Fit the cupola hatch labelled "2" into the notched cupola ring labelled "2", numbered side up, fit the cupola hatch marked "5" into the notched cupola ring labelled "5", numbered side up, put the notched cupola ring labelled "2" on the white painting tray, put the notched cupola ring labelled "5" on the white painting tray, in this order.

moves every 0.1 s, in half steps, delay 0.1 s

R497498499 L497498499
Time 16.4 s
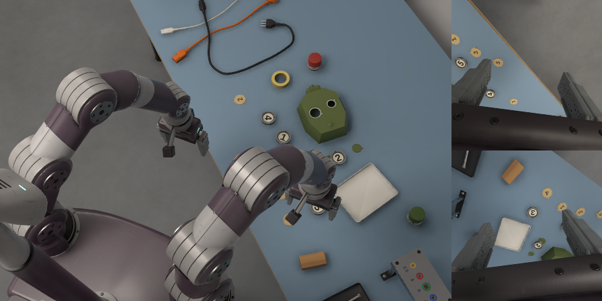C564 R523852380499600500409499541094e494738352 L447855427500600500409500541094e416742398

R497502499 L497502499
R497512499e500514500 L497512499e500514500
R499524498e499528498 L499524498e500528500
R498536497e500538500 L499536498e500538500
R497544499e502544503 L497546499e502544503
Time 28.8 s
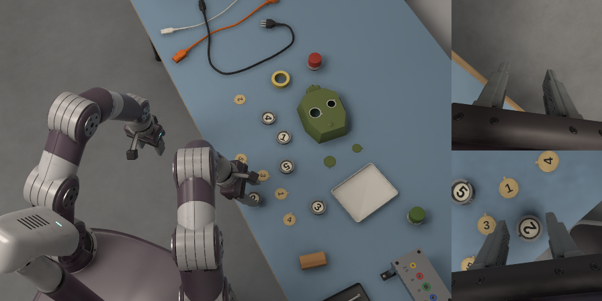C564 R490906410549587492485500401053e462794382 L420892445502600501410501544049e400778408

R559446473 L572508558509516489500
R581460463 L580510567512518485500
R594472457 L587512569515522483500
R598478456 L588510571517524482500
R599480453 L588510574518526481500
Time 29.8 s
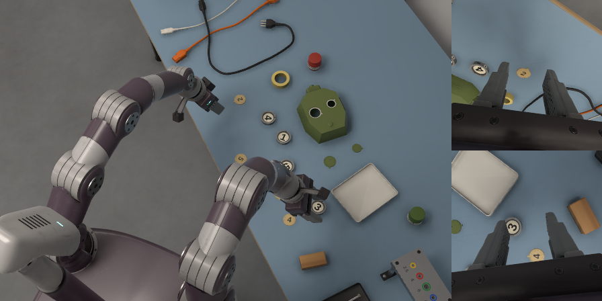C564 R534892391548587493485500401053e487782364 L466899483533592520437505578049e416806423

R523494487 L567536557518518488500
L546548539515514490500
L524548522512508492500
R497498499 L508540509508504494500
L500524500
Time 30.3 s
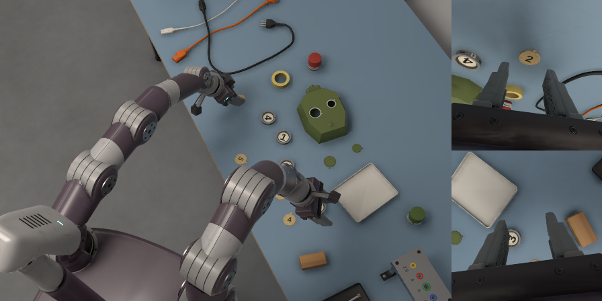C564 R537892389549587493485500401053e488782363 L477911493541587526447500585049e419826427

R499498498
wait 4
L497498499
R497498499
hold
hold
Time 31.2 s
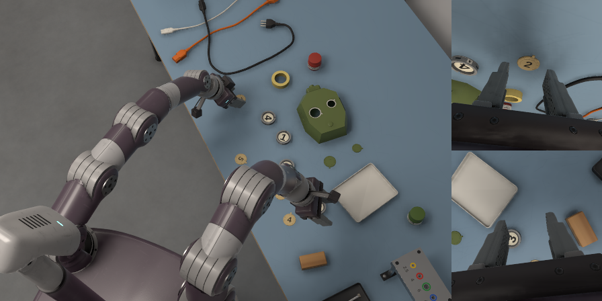C564 R537892389549587493485500401053e488782363 L477912493542587527446500584049e419827427

L511510509
L522520519500498500500
L516522513
L508514504
L503506501
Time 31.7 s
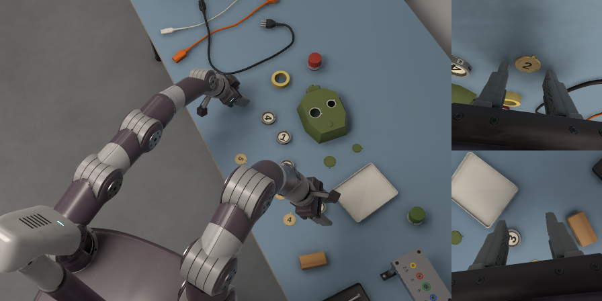C564 R537892390549587493485500401053e488782363 L481917496541587526446500584049e421838428

L503502501
L502504499
hold
L499500498
L499500498501500497484
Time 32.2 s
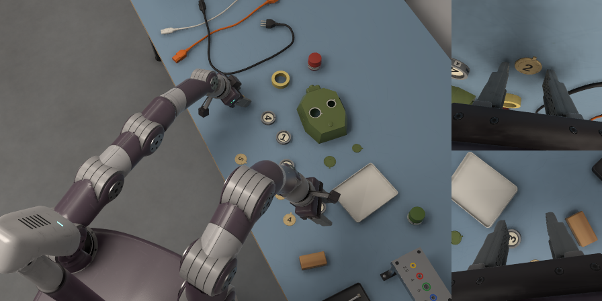C564 R537891389549587493485500401053e488782363 L481917496541587527446500584049e421841428

hold
L499500498500500500500
hold
hold
L498500497500500500496
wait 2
L498482497
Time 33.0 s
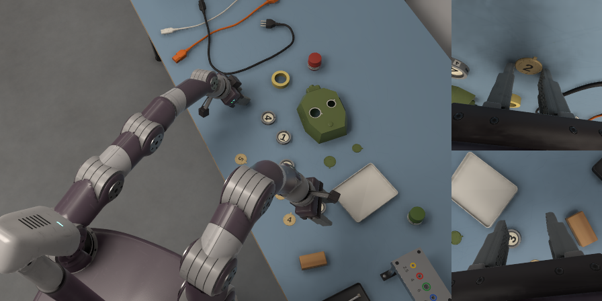C564 R537892389549587493485500401053e488782363 L481917496542587527446500584035e421841428

L497460495500504500500
L499438488498512501500
L501428473497522502500
L505430439496536505500
L509444405497546507500
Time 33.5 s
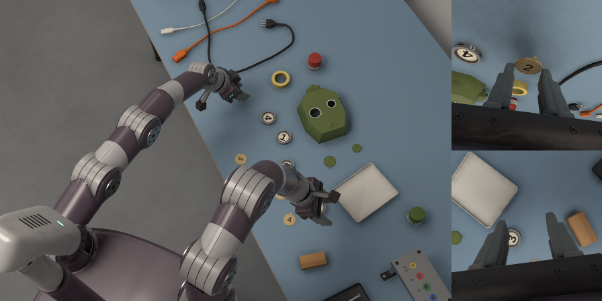C564 R537892389549587493485500401053e488782363 L482904492544587522456500590035e421824427

L512468384497554507500
L512488377497560509500
L510496375497562509500
L509498374497566509500
L508500375499568510500
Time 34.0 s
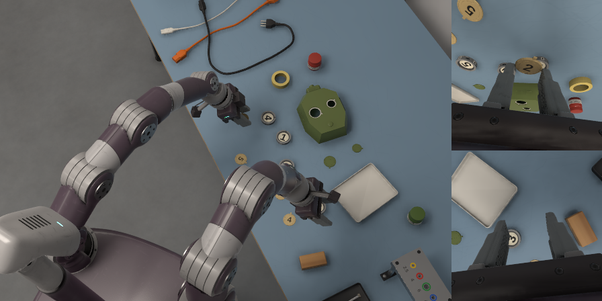C564 R537892389549587493485500401053e488782363 L485899461542591498507499600035e424808417

L508500375501568509500
L506498376501566509500
L507498377504564509500
L507500377504560507500
L507506385503554505500
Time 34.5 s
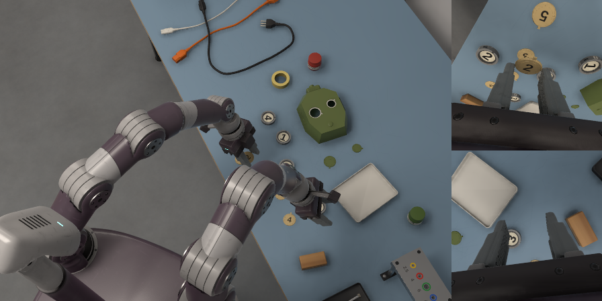C564 R537892389549587493485500401053e488782363 L488899428526594480563499577035e431801404

R497498499 L504518401503544505500
L503528421502534503500
L502536456501522502500
L499538481500514500500
L497522495500506500500
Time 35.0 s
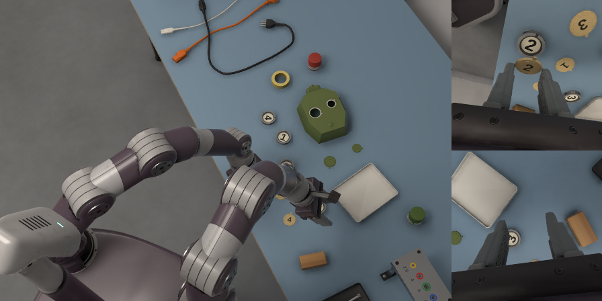C564 R537892389549587493485500401053e488782364 L489907408515596475585500553035e437805397

L496506498
hold
hold
L498502501
L498508504
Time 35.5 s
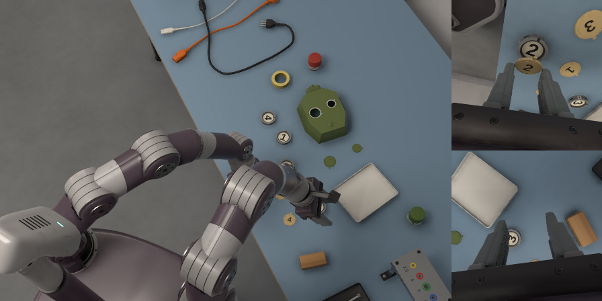C564 R537892389549587493485500401053e488782364 L489909408515596475585500552035e437806397

L497512507
L497514507500498500500
L496514505
L498510504500498500500
L498510501
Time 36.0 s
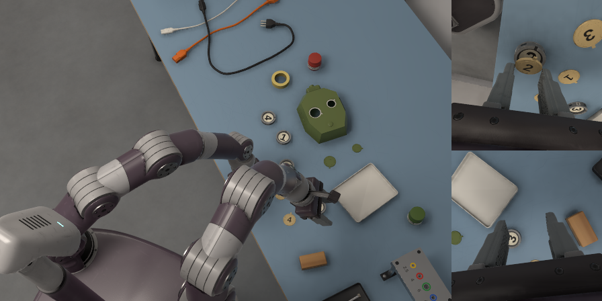C564 R537892389549587493485500401053e488782364 L489913409515596475585501553035e438809399

L497510499
L499506498
L499502498
hold
L498500497
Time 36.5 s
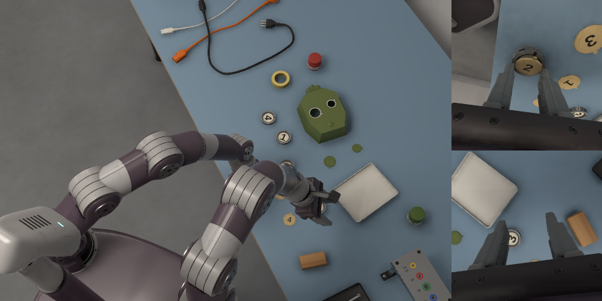C564 R537892389549587493485500401053e488782364 L489915410515596475585501553035e438811399

L499498496
L499498496
hold
hold
hold
L499498498500500500510
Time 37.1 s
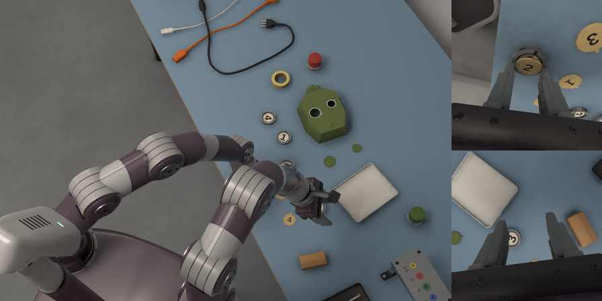C564 R537892389549587493485500401053e488782364 L489915409515596475585501553035e438811399

L499498498500500500508
hold
L497498499
L497494499
L496488501501500502500
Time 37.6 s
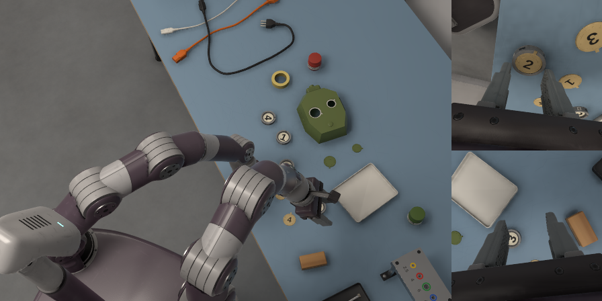C564 R537892389549587493485500401053e488782364 L490915409515596475585501553043e438811399

L496482501503500501500
L497476502504500502500
L497478502504500502500
L498482501
L497488499501500502500
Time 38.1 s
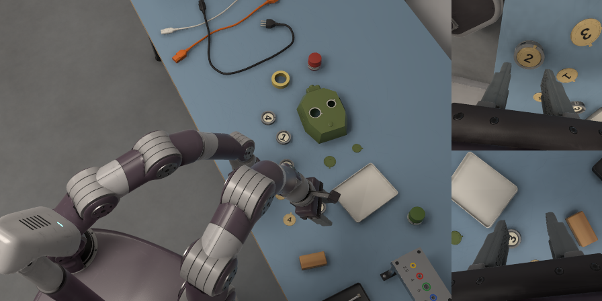C564 R537892389549587493485500401053e488782364 L489910410514596477585501553043e437807398

hold
hold
L497498499
hold
L494498506501496497506
L490496521501490497500
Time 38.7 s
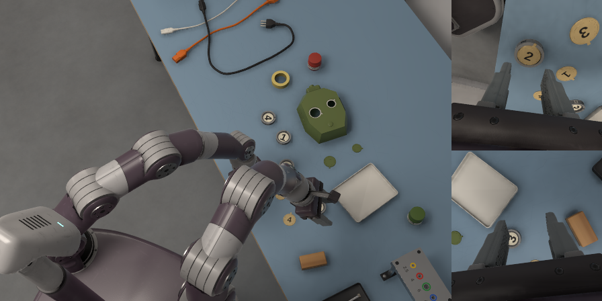C564 R537892389549587493485500401053e488782364 L489909410514597478584501554047e437806398

L483496540501476494500
L477494556502460492500
L476494564499450488500
L476494564497446488500
Re500500500 L476496562496444486500e471490532
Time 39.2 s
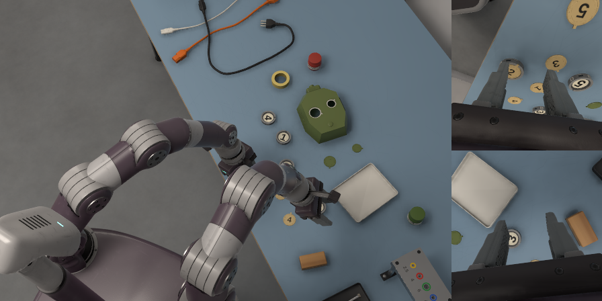C564 R537892389549587493485500401053e488782364 L484908425528595484558496581049e430803404

L477496563494444484500
L476500564492446484500
L476506564489450483500
L479514555490458485500
L487524531493472490500
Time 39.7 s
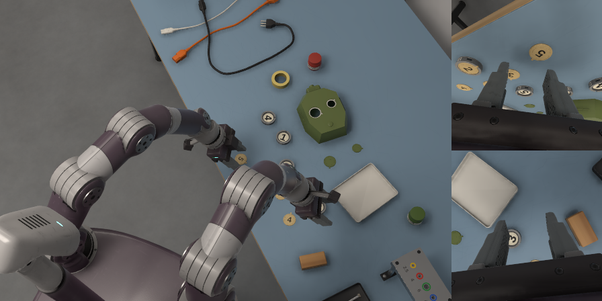C564 R537892389549587493485500401053e488782363 L478910442547588495513499599049e421805413

L495522511497486492500
hold
L497500499
hold
hold
L509508499
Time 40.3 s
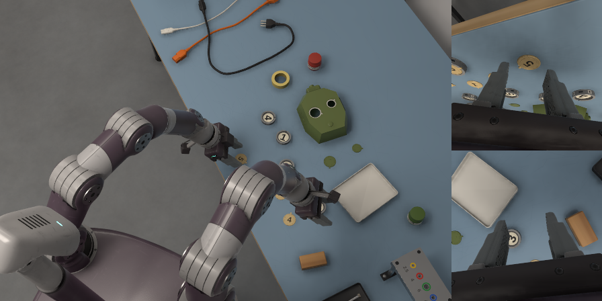C564 R537892389549587493485500401053e488782363 L478913444550586496507500600049e420808413

L519516499500502500500
L516516499
L509510499500502500500
L503506498
L502504499
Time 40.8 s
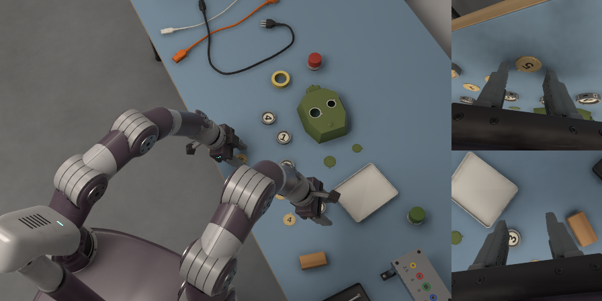C564 R537892389549587493485500401053e488782363 L481917444550587495509500600049e423813414

L502502499
L502502499
L499502498
hold
hold
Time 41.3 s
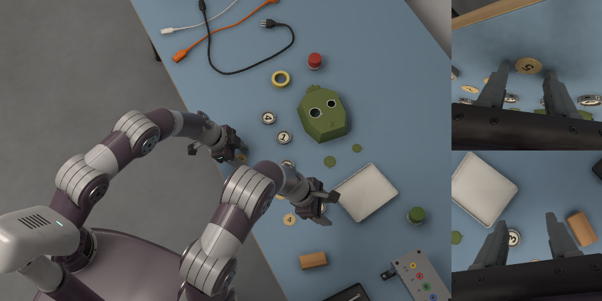C564 R537892389549587493485500401053e488782363 L482917444550587496509500600049e423813414

L499500498500500500483
hold
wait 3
L496500498500500500496
hold
hold
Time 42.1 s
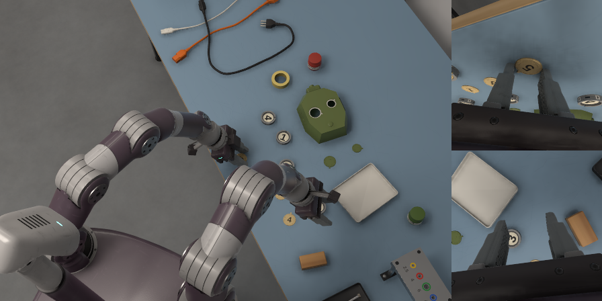C564 R537892389549587493485500401053e488782363 L482917444550587496509500600035e423813414

L499500498
L499496498
L499484498
L503468498500502500500
L525456491501510497500
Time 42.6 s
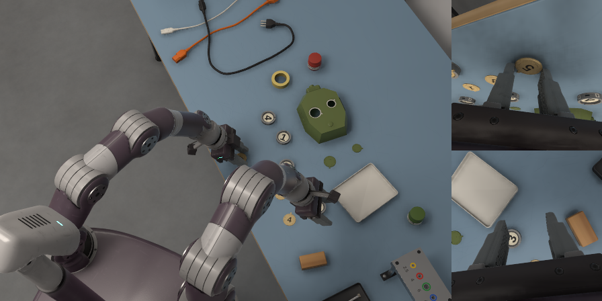C564 R537892389549587493485500401053e488782363 L482914444550587496509500600035e423811414

L552454480498520494500
L578466472497530492500
L592484468497534492500
L593494469499534491500
L582498472499528491500
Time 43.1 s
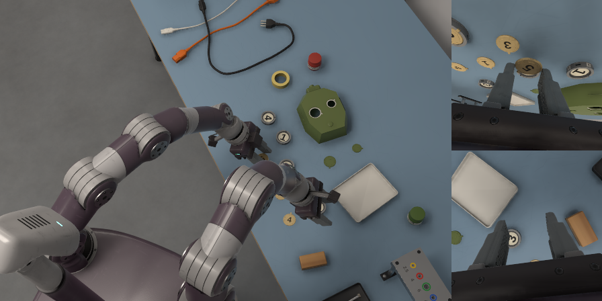C564 R537892389549587493485500401053e488782363 L502908437551584481535500594035e432816412

L562500478497520492500
L542500484498510494500
L519498492499504496500
hold
hold
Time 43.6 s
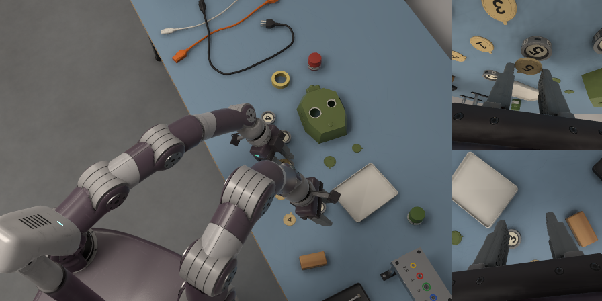C564 R537892389549587493485500401053e488782363 L513908433551582475544500590035e436825411

L500502500498500497500
L504506502496500493500
L505512504495500489500
L505512504493500486500
L505512504493500486500
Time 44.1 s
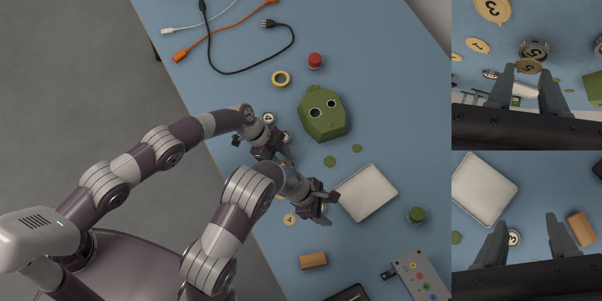C564 R537892389549587493485500401053e488782363 L514910434557577471544501590035e435830413

L503510505493500490500
L501508502496500493500
L500508500
L497508499
hold
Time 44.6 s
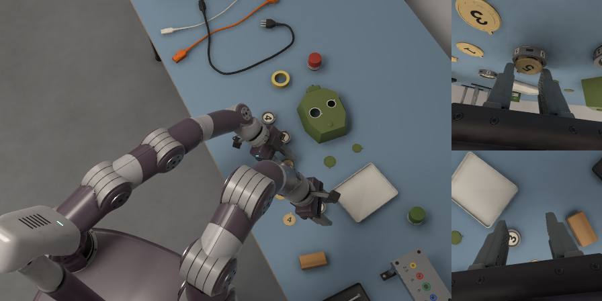C564 R537892389549587493485500401053e488782363 L515913435561573468545502589035e435836414

L494500499
hold
L496498501
L494498502
hold
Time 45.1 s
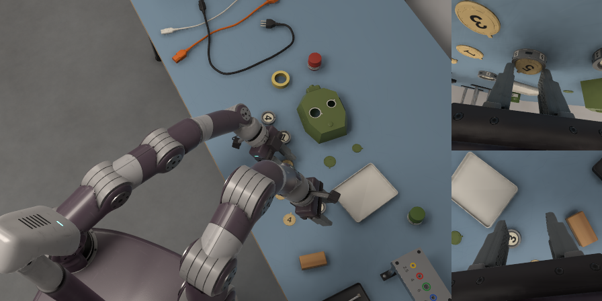C564 R537892389549587493485500401053e488782363 L514914435561573468545502589035e434836414

hold
hold
L496498498500500500510
L496498498500500500508
hold
hold
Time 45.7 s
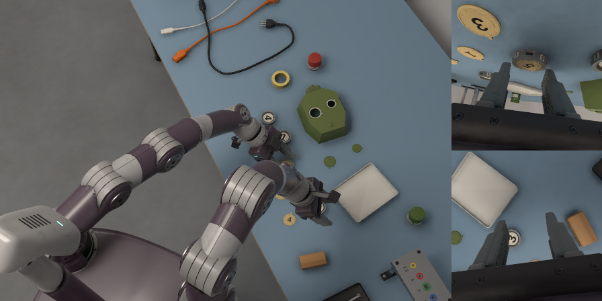C564 R537892389549587493485500401053e488782363 L514914435561573468545502589043e434836414

L497494499502500503500
L497488499505500511500
L497482499508500516500
L494480499511500519500
L493478500512500521500
